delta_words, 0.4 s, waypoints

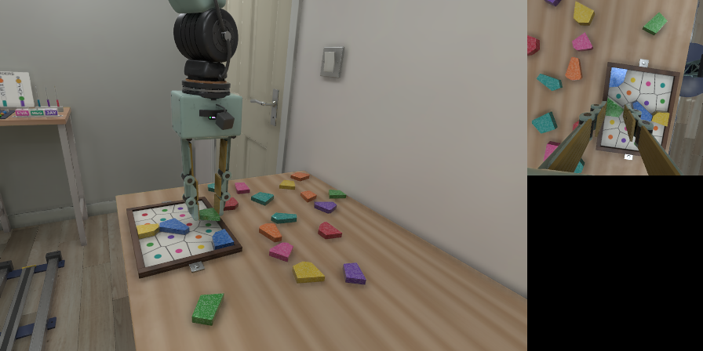R -104 301 559, 0 100 0, -88 0 -48, 42. Camera 356, 3 37 93, 100 -7 0

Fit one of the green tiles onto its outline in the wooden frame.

R right 1 down 15 away 1 close 3
